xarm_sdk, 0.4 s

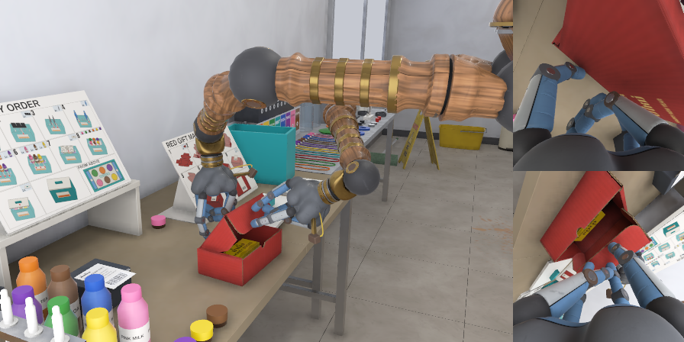R 624 49 905, 85 -6 -53, 53 -4 85, 0, tips 0 27 160, 34 6 190, -1 37 191, -31 4 189. L 776 39 847, -9 1 -100, -99 7 9, 0, tips 0 -35 115, 46 0 179, 0 7 140, -48 -1 179. Base. Camera 160 1099 1377, 41 -87 -29, -90 -43 0
right.set_servo_cartesian([624.0, 48.9, 905.3, 121.9, -0.1, 86.1])
right.set_gripper_position(0)
right.move_thumb(0.0, 27.4, 160.3)
right.move_index(34.0, 5.8, 189.8)
right.move_middle(-1.0, 37.4, 191.0)
right.move_ring(-30.8, 3.8, 189.1)
left.set_servo_cartesian([776.3, 38.7, 847.1, 174.9, 0.1, -94.1])
left.set_gripper_position(0)
left.move_thumb(0.0, -34.7, 114.9)
left.move_index(46.0, -0.4, 179.0)
left.move_middle(0.1, 7.5, 139.7)
left.move_ring(-47.8, -0.5, 179.0)
base.move(0.0, 0.0, 0.0)

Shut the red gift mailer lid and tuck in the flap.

right.set_servo_cartesian([623.4, 49.6, 892.8, 132.7, 0.2, 86.6])
right.move_thumb(0.0, 29.3, 158.5)
right.move_index(33.0, 5.8, 189.9)
right.move_middle(-1.0, 33.3, 189.4)
right.move_ring(-31.5, 4.2, 189.2)
left.set_servo_cartesian([775.1, 38.0, 846.6, 174.8, 0.1, -94.0])
left.move_thumb(0.0, -34.4, 119.7)
left.move_index(55.8, 0.1, 179.6)
left.move_middle(0.1, 14.7, 128.4)
left.move_ring(-44.6, -0.1, 177.9)
